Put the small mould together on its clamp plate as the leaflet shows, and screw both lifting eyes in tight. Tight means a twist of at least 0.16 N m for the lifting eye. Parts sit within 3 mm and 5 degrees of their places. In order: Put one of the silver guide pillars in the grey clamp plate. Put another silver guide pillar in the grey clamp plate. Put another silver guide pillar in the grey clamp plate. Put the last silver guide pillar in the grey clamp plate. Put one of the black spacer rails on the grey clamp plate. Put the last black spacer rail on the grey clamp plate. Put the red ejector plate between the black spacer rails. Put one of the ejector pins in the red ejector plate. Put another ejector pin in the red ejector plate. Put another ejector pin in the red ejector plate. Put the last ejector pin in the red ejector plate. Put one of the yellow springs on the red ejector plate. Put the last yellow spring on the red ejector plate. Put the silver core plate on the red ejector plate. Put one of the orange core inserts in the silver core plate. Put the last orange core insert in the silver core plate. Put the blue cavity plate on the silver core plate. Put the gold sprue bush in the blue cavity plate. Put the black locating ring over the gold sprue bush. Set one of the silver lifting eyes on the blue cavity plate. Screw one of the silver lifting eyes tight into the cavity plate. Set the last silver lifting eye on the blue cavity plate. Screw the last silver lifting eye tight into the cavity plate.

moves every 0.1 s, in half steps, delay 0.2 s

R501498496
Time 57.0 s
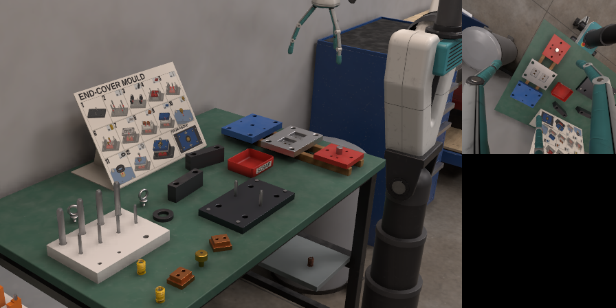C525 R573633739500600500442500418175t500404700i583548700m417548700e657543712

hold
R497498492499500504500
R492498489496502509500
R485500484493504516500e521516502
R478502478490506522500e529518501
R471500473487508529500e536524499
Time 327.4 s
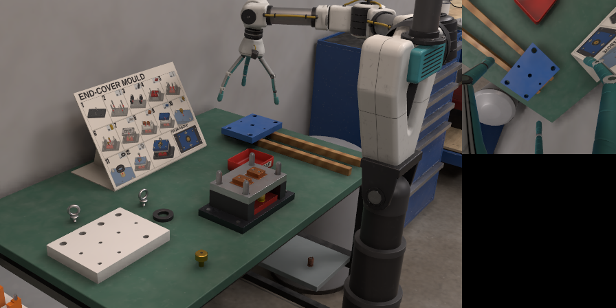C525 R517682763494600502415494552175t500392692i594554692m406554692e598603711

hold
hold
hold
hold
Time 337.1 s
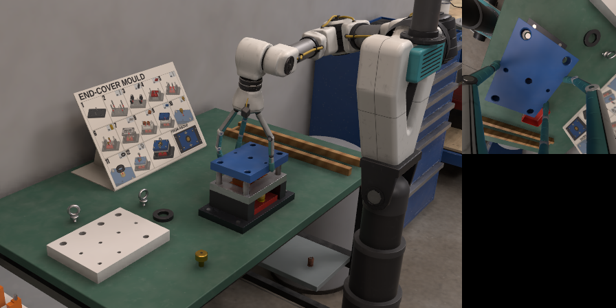C525 R512681646494599508420490559125t500406697i537543704m463542704e581611704

R501506496
R501504496t501553506i489457497m508465498
R501504496
R501502496
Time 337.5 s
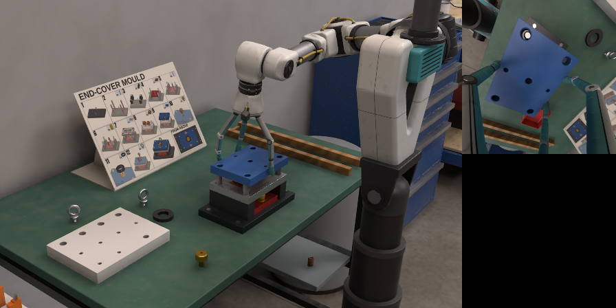C525 R512684645494600508420491559125t500406697i537543704m463542704e581613704

hold
hold
hold
R501500496i490456497m507465499e505498503
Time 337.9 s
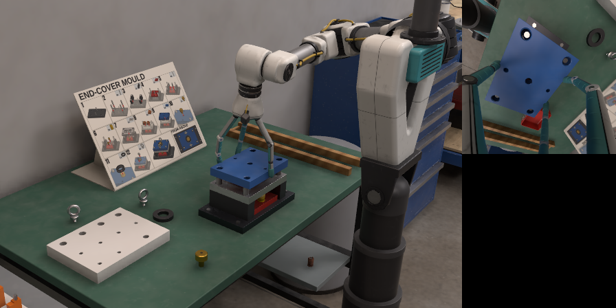C525 R512685645494600508420491559125t500406697i537543704m463542704e581614703

R501512496e504504501
R501520496e506508501
R501520496e504508499
R503512497i491455497m507465499e506506501
Re504502501
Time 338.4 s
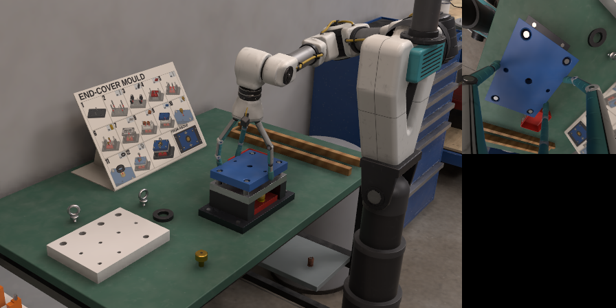C525 R512688645494600508420491559125t500406697i537543704m463542704e582615703

hold
hold
hold
R501494496
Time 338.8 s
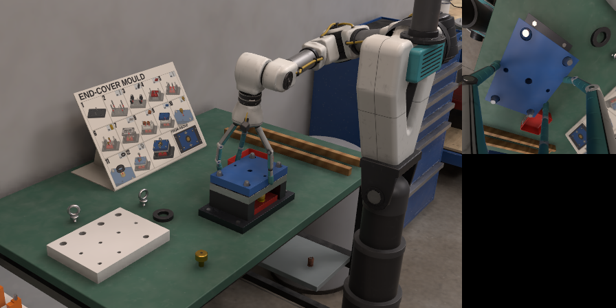C525 R512690645494600508420491559126t500406697i537543704m463542704e582616703

R501498496i492454497m506465499
hold
R501496496
hold
Ri493453497m505466499
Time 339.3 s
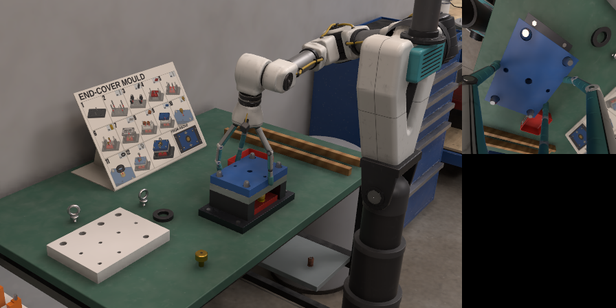C525 R512691645494599508420490559126t500406697i537544704m463542704e582616703

hold
hold
R501490496
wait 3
R502498498500500500500t500532506i494472500m507484500
Rt500505501i499495500m500496500
Rt500499500i500501500m499500500
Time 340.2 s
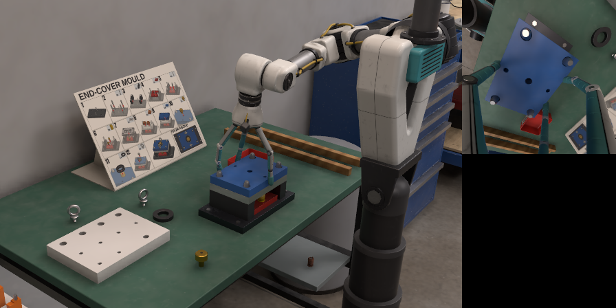C525 R512691645494599508420490559126t500406697i537544704m462542704e582616703

Rt500499500i501501500m498500500
Rt500499501i502500501m497500501
Rt500499501i503500501m497500501
Rt500496501i519504500m481504500
Rt500493498i538508497m462508497
